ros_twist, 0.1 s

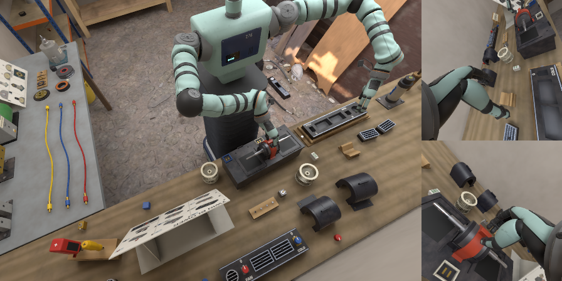R 437 -40 191, 6 3 -100, 100 7 6, 21, tips 13 22 105, 18 56 105, 4 56 105. L 472 381 241, 0 0 -100, -64 77 0, 70, tips 12 2 105, 18 -81 105, 3 -81 105. Base. Camera 810 -424 992, -52 16 -84, 41 91 -8

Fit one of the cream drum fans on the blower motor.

right_twist: {linear: {x: 0.003, y: 0.000, z: 0.073}, angular: {x: 0.00, y: 0.00, z: 0.00}}
right_gripper: {position: 0.020}
right_thumb: {thumb_x: 0.000, thumb_y: 0.000, thumb_z: 0.000}
right_index: {index_x: 0.000, index_y: 0.000, index_z: 0.000}
right_middle: {middle_x: 0.000, middle_y: 0.000, middle_z: 0.000}
left_twist: {linear: {x: 0.000, y: 0.000, z: 0.000}, angular: {x: 0.00, y: 0.00, z: 0.00}}
left_gripper: {position: 0.070}
left_thumb: {thumb_x: 0.000, thumb_y: 0.000, thumb_z: 0.000}
left_index: {index_x: 0.000, index_y: 0.000, index_z: 0.000}
left_middle: {middle_x: 0.000, middle_y: 0.000, middle_z: 0.000}
cmd_vel: {linear: {x: 0.000, y: 0.000}, angular: {z: 0.00}}
